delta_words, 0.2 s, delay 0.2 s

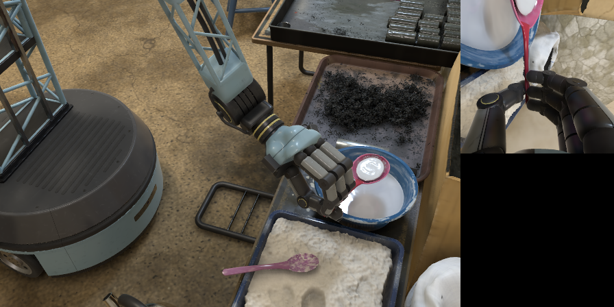R 150 722 565, 65 41 -64, 43 -89 -14, 0, tips 0 -27 177, 30 -10 160, 0 -9 160, -30 -9 160. Camera 1294, -5 71 70, 100 7 0

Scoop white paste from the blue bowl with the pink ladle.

R up 2 tipaway 0t500513496i500495496m500495496r500495496
